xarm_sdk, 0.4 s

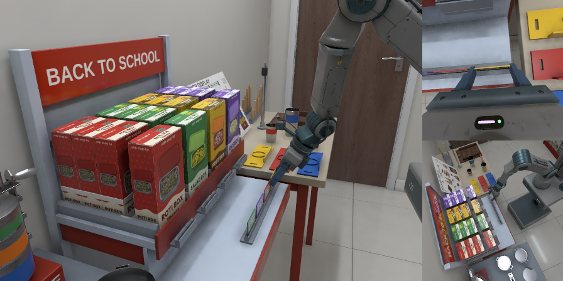R 522 -153 8, 53 -6 -85, -11 -99 0, 72. Base. Camera 451 785 478, 27 -90 -35, -96 -28 -2
arm.set_servo_cartesian([521.7, -152.5, 8.0, 180.0, -31.9, -6.4])
arm.set_gripper_position(557)
base.move(0.0, 0.0, 0.0)

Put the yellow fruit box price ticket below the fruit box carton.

arm.set_servo_cartesian([522.4, -152.6, 7.5, 180.0, -32.0, -6.9])
arm.set_gripper_position(510)
base.move(-0.2, 0.0, 0.0)
